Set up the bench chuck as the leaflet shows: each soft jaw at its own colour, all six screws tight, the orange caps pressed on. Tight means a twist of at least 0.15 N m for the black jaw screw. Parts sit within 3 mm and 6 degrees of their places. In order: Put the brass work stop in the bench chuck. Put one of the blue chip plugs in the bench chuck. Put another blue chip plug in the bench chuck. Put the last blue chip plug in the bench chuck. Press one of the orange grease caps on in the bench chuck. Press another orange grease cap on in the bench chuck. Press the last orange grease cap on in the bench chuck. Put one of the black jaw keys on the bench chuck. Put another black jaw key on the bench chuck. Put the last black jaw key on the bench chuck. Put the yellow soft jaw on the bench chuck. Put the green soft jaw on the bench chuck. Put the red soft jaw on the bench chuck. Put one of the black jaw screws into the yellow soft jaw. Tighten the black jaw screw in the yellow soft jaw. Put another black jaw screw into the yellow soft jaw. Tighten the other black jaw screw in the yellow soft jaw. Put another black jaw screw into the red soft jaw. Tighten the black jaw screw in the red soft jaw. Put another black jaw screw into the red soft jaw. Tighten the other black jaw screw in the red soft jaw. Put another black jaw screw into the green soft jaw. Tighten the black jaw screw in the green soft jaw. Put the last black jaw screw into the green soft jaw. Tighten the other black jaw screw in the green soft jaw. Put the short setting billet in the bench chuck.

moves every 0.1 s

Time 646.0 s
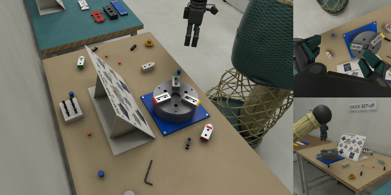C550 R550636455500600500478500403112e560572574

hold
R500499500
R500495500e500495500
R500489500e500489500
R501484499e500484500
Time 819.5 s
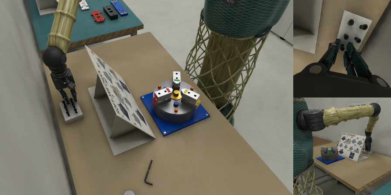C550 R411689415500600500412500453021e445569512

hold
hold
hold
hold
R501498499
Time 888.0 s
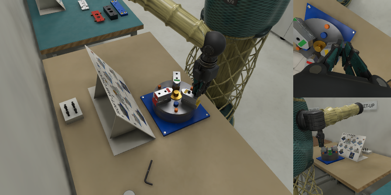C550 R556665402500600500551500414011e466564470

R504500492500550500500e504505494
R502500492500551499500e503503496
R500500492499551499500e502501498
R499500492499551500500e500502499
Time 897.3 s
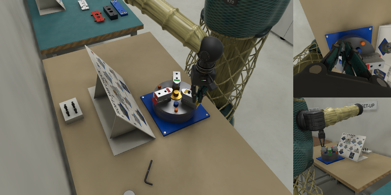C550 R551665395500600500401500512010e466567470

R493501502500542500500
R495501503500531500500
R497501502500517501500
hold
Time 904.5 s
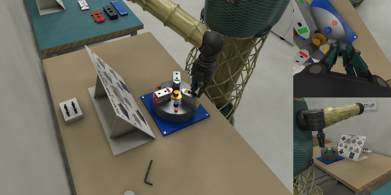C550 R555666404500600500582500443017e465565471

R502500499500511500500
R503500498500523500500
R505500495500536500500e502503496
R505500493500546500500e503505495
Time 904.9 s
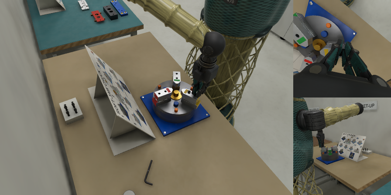C550 R556666403500600500559500419011e466565470

R504500492500550500500
R502500492500551499500
R501500492499551499500
R499500492499551500500e500503499
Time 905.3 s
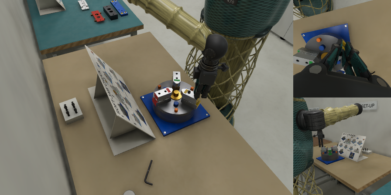C550 R556666399500600501485501401010e467566468

R497501492499551500500e499504500
R496501493499551500500e500502500
R494501494499551500500e498501502
R493501495499551500500e499500502
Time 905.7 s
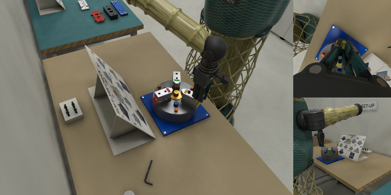C550 R555666396500600500420500440010e467567468

R493501497500551500500e499501502
R492501498500551500500e497501504
R492501500499551500500e496500505
R492501501500549501500e496499505
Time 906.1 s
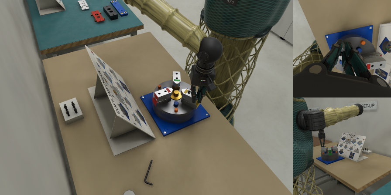C550 R551666395500600500401500515010e466567470

R494501502500540501500e497499504
R495501502500529501500e497500504
R498501501500515500500
R499501500
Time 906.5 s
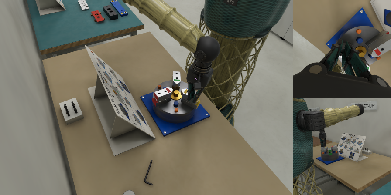C550 R549666396500600500418500557010e465567471

hold
R500501500500500501500
hold
hold
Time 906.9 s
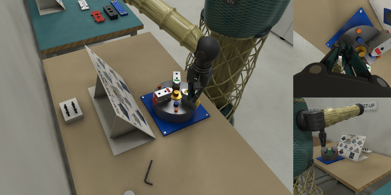C550 R549666396500600500418500558010e465567471

R501501499500490500515
R503501498500478500506
R505501498500467501500
R507500498499458501500
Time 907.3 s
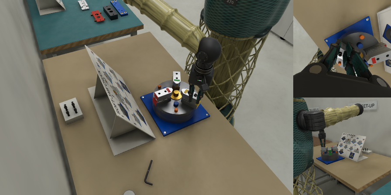C550 R551666395499600500403499523017e466567470

R508499499500455500500e501502497
R507499501500456500500
R506500501500464500500
R505501501500474500500
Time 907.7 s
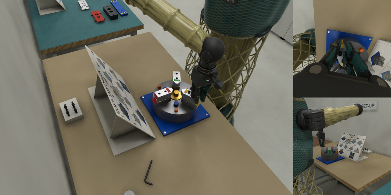C550 R553666395500600500407500464017e467567468

R503500500500487500500
R501499500500496500500
hold
hold
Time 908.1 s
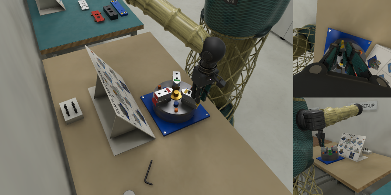C550 R554666395500600500410500457017e467567468

R500500500500500500483
hold
hold
hold
hold
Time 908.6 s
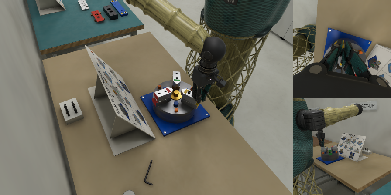C550 R554666395500600500410500457010e467567468

hold
R499500500500508500500
R497500499500516500500
R496500499500521500500e498501502
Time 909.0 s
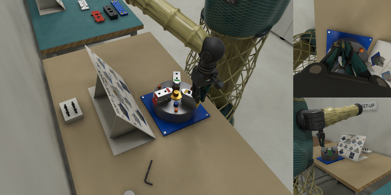C550 R553666395500600500404500472010e467567468

R496500500500523501500e497503503
R496500500500524501500e497501503
R496500500500524500500
R496500501500524500500
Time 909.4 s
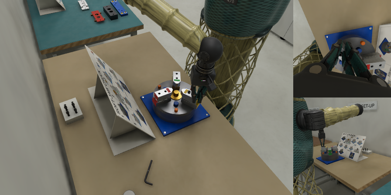C550 R551666395500600500400500509010e466567469

R496500501500522500500
R497500501500513500500
hold
hold
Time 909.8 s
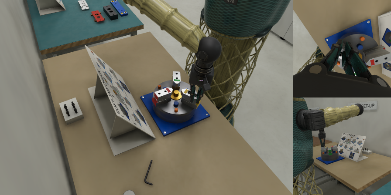C550 R551666395500600499403500525010e465567470

R501500500500491501514
R503500500500479501506
R505501500500467500500
R508500501500458500500e502502497
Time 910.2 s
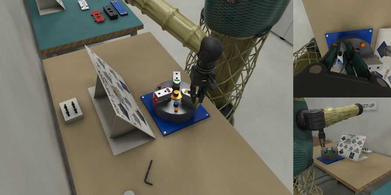C550 R552666395500600500401500487017e466566469

R508500502500455501500e503502496
R507500503500456501500e502502497
R506499502500464500500e503500497
R504500502500475500500e501499499
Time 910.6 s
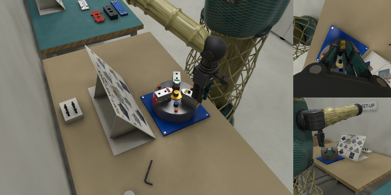C550 R555666396500600500425500434017e467567468

R502500501500487500500
R501499500500496500500
hold
R500500500
R500500500500500500483
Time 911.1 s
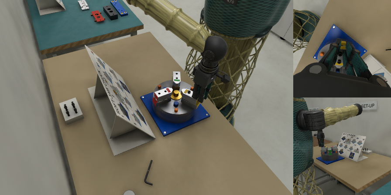C550 R555666396500600500430499429017e467567468

hold
hold
hold
hold
hold
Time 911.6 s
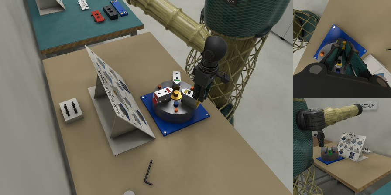C550 R555666396500600500430500428010e467567468

R499500499500509500500
R497500498500520500500
R495500498500531500500
R494500497500538500500
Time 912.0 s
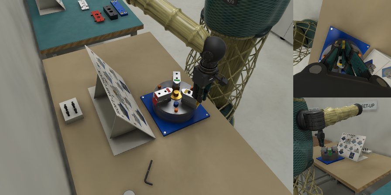C550 R554666396500600500413500450011e467567468

R494500498500535500500e497502503
R495501499500527500500e497503503
R497501499500518501500e499501501
R498501500500512501500
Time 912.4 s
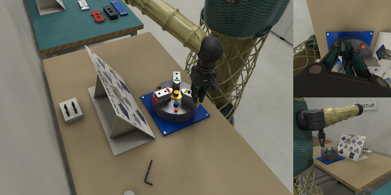C550 R552666395500600500401500490012e466567469

R498501500499509501500
R498500500499508500500
R498501500500508500500
R498501500500509500500
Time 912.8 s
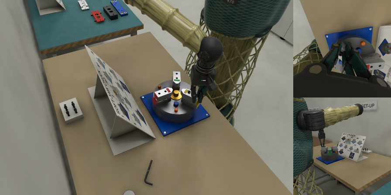C550 R552666395500600500400500503012e466567469

R497500500500514500500
R496500500500519500500
R497500500500513501500
R499500500500504501500
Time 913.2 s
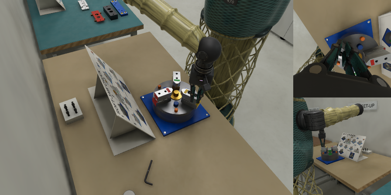C550 R551666395500600500403500525011e466567470

hold
hold
R499500500500500500515
R499500500500500500506
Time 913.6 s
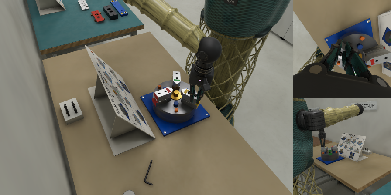C550 R550666395500600500403500525017e466567470

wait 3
R501500500
hold
hold
R500492501
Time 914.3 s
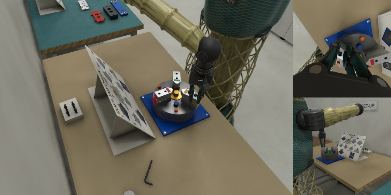C550 R550666395500600500403500525017e466567470

R498482501500499500500
R491469501500498500500
R481460502500497500500e489482520
R464459503500496500500
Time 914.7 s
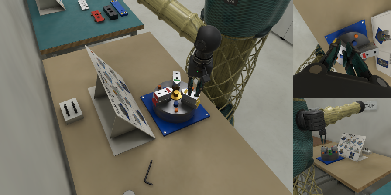C550 R546653396500600500403500522017e463560476

R449464504500495500500
R440471505500494500500
R438477506501493500500e480495542
R437482505501493501500e481500541
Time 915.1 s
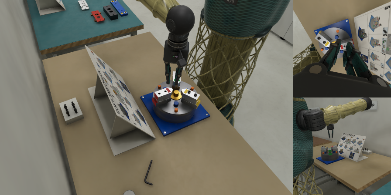C550 R521640398500600500401500513017e453555494

R436485505500493501500
R436486505500493501500
R436486505500493500500
R436486505500493500500
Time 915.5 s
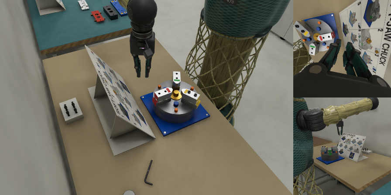C550 R492633401501600499400501503017e447555511

R435487505500493501500e492503527
R435487506500492501500e493505524
R436487506501493501500e495503520
R436486505500493501500
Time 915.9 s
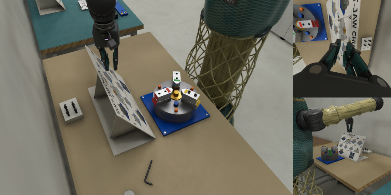C550 R463627404501600500400501491017e444556522

R436487504500493501500
R437489505500493501500
R438493505500493501500
R440503504500493501500
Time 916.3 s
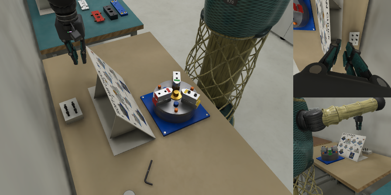C550 R435623407501600500402501480017e443557527

R444516503500493501500
R453530503500493502500e497520495
R461540502500493502500e497524493
R469552502500493501500e498525491
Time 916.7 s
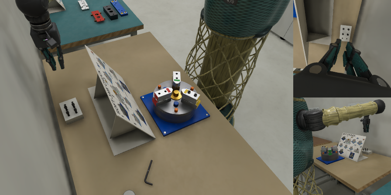C550 R413634409501600500405501470017e442564525

R476560501500493501500
R484565500499493501500
R490565499499493501500
R495561500500493501500
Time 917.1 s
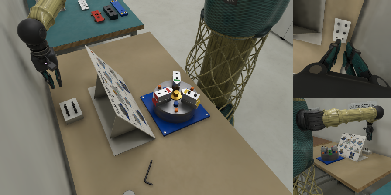C550 R404661409501600500409501459017e442576520

R498553499500494501500
R501538498499496501500
R502524499499498501500
R502511500
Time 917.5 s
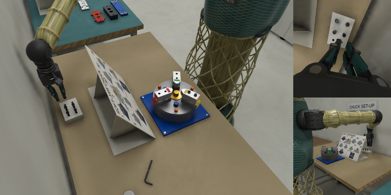C550 R403679409501600500411501453017e443584517

hold
hold
hold
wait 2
R501499499
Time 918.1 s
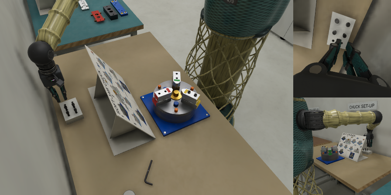C550 R403680410500600500411500454017e443585517

hold
hold
hold
R503500497500499500503
R505502493
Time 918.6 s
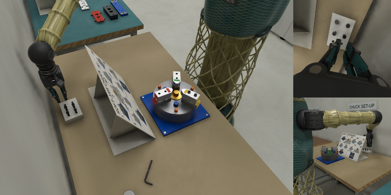C550 R404680408501600500412500453020e443585516

R507506488
R508510486
R508514488
R505517493
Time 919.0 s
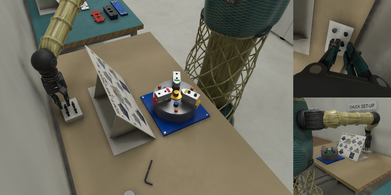C550 R407685403501600500412500453020e445587511

R503515497
R501510499500500501500
hold
R501501500
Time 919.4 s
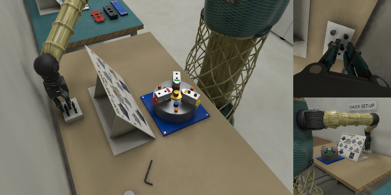C550 R407689403500600500412500453020e445589509

hold
hold
R500499500500500500479
hold
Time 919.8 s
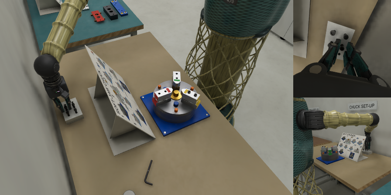C550 R407689403500600500412500453014e445589509

hold
hold
hold
hold
R501491500
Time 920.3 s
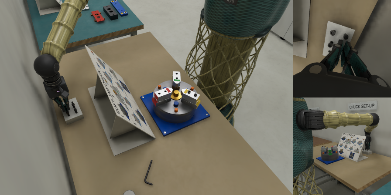C550 R407689403500600500412500453006e445589509

R501481500
R501465500500499500500e497485508
R502451500501496500500e497480510
R503440500501489500500
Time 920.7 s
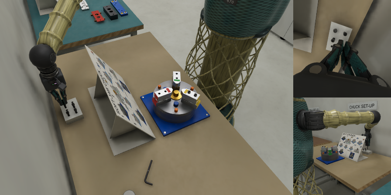C550 R407675403499600500413499450006e444583513

R505434500501481500500
R507432500500474500500
R510432500500469499500
R514433500501467499500
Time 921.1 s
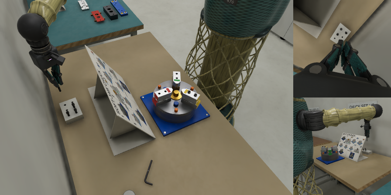C550 R410646403500600499437499422006e443570518

R519434500501466500500
R526438500501465500500
R533443501501465500500e502479508
R541455501501466500500e501486506
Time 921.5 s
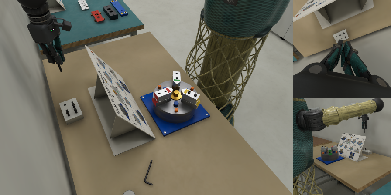C550 R420620403499600500484499401006e444559522

R547468501501466500500
R554485502501465500500
R560497502501465499500
R564508502501466499500
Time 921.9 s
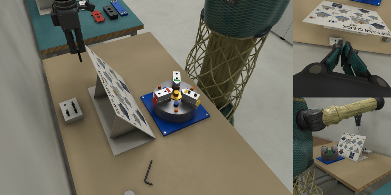C550 R443611404499600500535500406006e444555524

R566514502501466499500
R568518502501465499500
R568518502500465499500e500510490
R567519502500466499500
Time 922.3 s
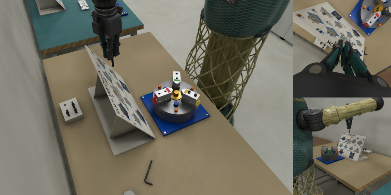C550 R472618405499600500577501437006e444557522

R566520503501466499500
R566522502501465499500
R564525501500466499500
R561531502500466499500
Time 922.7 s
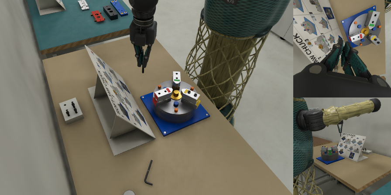C550 R500628405499600500599501483006e446560512

R556538502500466500500e506519472
R544542502500468500500e506524474
R531543501500471499500
R516534501500479499500
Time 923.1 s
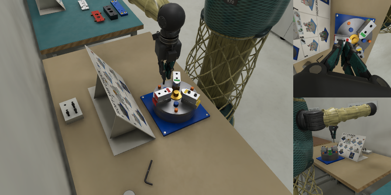C550 R519645406499600500595501531006e448569501

R506523501500487499500
R502510500500493500500
R501503500
hold
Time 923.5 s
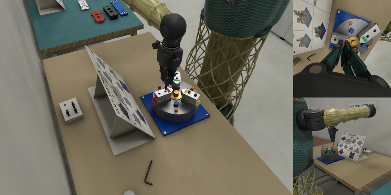C550 R521652406499600500590501543006e449571500

hold
hold
R500502500
R500504500500500499500
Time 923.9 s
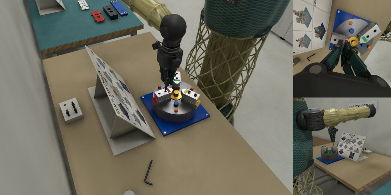C550 R521652406500600500590500543006e449572500

R500505500
R500505501
R500506501
R501506500
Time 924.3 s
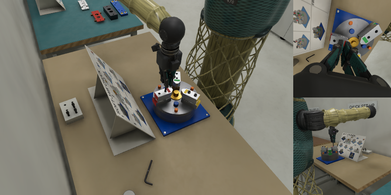C550 R520655406500600500590500543006e448573500

R501505499
R500505499
R500505500
R501505500
